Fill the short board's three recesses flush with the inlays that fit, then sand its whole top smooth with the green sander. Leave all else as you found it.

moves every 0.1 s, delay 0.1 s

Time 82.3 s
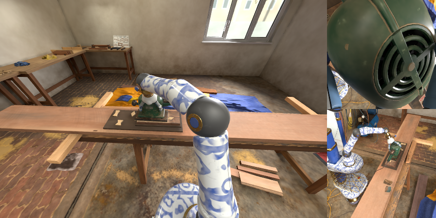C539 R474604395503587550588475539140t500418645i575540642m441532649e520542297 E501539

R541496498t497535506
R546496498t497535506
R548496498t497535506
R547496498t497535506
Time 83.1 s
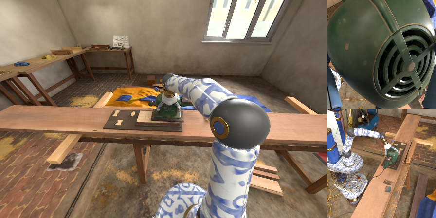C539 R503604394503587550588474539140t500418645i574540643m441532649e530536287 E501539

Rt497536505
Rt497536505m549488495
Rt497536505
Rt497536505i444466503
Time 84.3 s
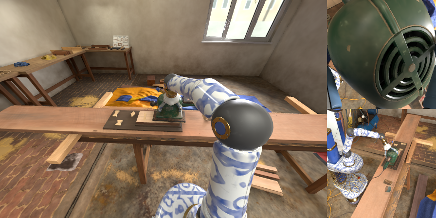C539 R504604394503587550588474539139t500420646i573543642m440533648e529536287 E501539

R477499501t497534505i446461504m549488497
R487500500t497534505i446461503m550488496
R498501499t496534505i446460503
R508501499t496534504
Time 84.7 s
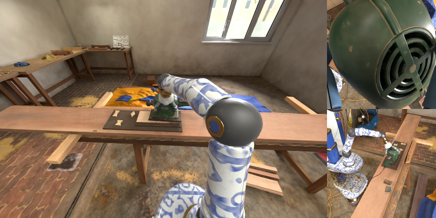C539 R497604394503587550588474539140t500421646i573544642m439534648e528537289 E501539

R517501499t496534505m550487496
R523500498t496535505i444463504
R524499499t497536506
R516497500t497536506i442467504
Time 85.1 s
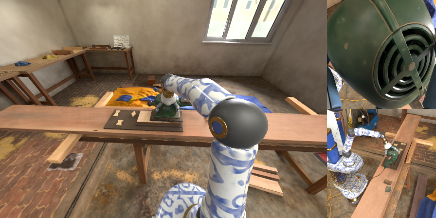C539 R502604394503587550588475539140t500418645i575539642m442532648e530536287 E501539

R503496501t497536506m548488496
R493496501t497537506
R484497501t497536506
R478498501t497536505i444464503e498502505
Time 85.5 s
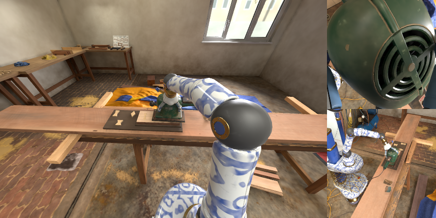C539 R503604394503587550588474539140t500419646i574541643m440533648e529536287 E501539

R478499501t497535505i445462503m549488496e498502505
R487500500t497535505
R497501500t496534505m550487496
R508502499t496534504i445461503m550487496
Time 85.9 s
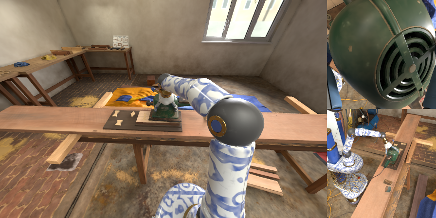C539 R497604394503587550588475539140t500421646i573543642m439534648e528537289 E501539

R517501499t496534504
R523500499t496535505
R524499499t497536506i443465504
R516498500t497537506i442467504
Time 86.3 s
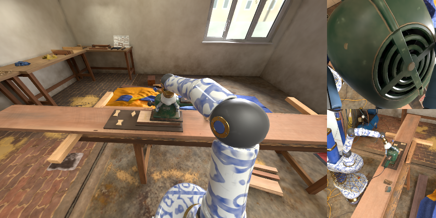C539 R502604394503587550588474539140t500418645i575539642m442532648e530536288 E501539

R504497500t497537506m548488496
R493496501t497537506
R484497501t497537506m548488496
R478498501t497536505
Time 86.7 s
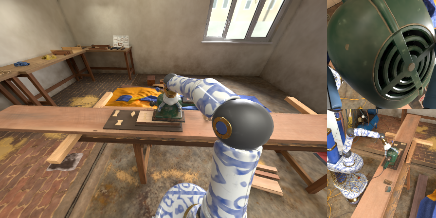C539 R503604393503587550588474539140t500419646i574541643m440533648e530536287 E501539

R478499501t497535505i445462503m549487496
R486500500t497535504i445461503m549487496
R497501500t496535504
R508502499t496534504m550487496
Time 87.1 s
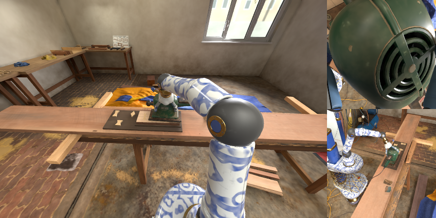C539 R497604394503587550588474539140t500421646i573543642m439534648e528537289 E501539

R517501499502500500500t496534504
R523500498t496535505
R524499499t497536506i442466504
R517498500t497537506
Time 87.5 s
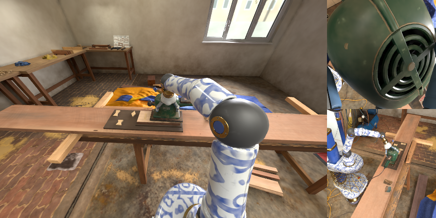C539 R501604394503587550588475539140t500418645i575539642m442532648e530536288 E501539

R504497501t497537506m548488496
R492496501t497537506
R483497501t497537506m548488496
R478498501t497536505
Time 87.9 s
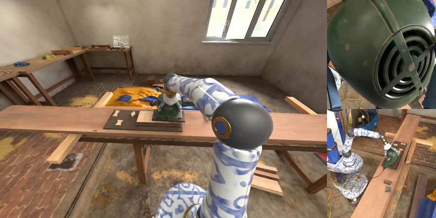C539 R503604394503587550588474539140t500419646i574541643m440533648e530536287 E501539

R478499501t497535505i445461503m549488496
R486501500t497535504
R498501500t496534504
R508502499t496534504
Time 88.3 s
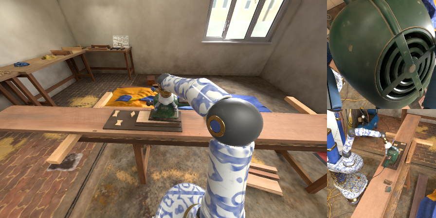C539 R497604394503587550589475539140t500421646i573543642m439534648e528537289 E501539

R517501498t496534504
R523500498t496535505m549488496
R524499499t497536506i442466504m548488496
R519498500t497537506
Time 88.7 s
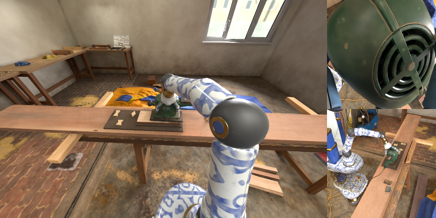C539 R502604394503587550589475539140t500418645i575538642m441532648e530536288 E501539

Rt497537506
Rt497537506
Rt497537506
Rt497537506i442467503
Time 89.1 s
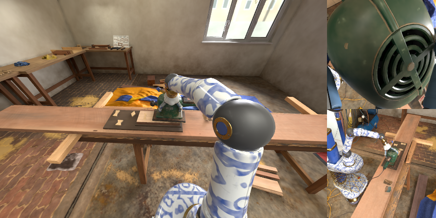C539 R505604393503587550588474539140t500418645i575539643m441531648e531536286 E501539

Rt497537506
Rt497537506m547488496
Rt497537506
Rt497537506
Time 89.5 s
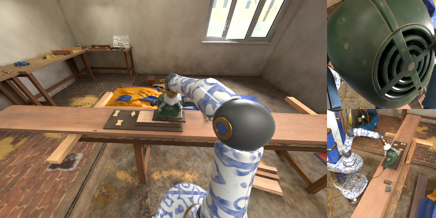C539 R505604393503587550588474539140t500418645i574539643m441531648e531536286 E501539

R504498500t497537506
R500497500t497538506
R494497501t497538506
R485497501t497537506
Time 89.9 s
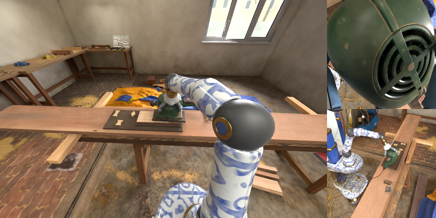C539 R505604393503587550588474539139t500418645i574540643m441532648e530536286 E501539

R478497501t497537505m548488496
R477499501t497536505i445461503
R482500500t497535505m549488497
R494501500t497535505
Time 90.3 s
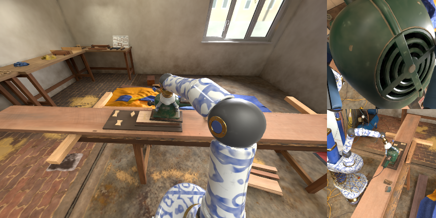C539 R498604394503587550589474539139t500421646i572544643m439533648e528537289 E501539

R503502499t496535504
R513501499t496535504i445460503
R521501499t496535504m549488496
R524500498t496536505m549488496
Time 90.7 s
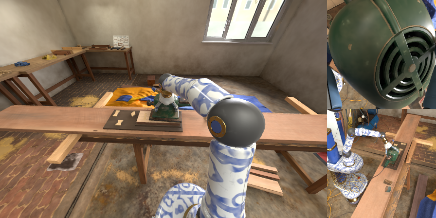C539 R499604394503587550589475539139t500420646i573541643m440533648e529536288 E501539

R521498499t497537506i442466504
R509497500t497537506
R497496501t497537506m548488496
R486497501t497537506i443466503m548488496
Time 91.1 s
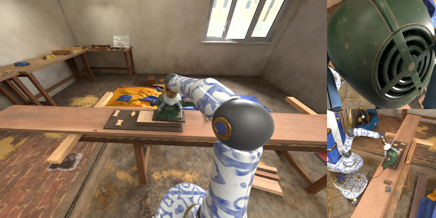C539 R504604393503587550589475539139t500418645i574540643m441532648e530536286 E501539

R479497502t497536505m548488496
R477499501t497535505i445462503
R482500500t496535504i445460503
R493501499t496535504m549488496
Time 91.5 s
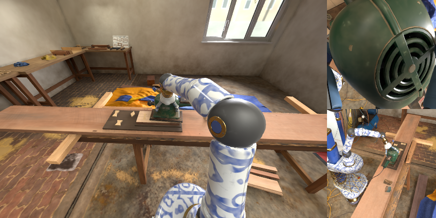C539 R498604394503587550589475539139t500421646i572543643m439534648e528537289 E501539

R503502499t496534504
R513501499t496534504
R521501499t496534504m549488496
R524499499t496536505i443464503m549488496
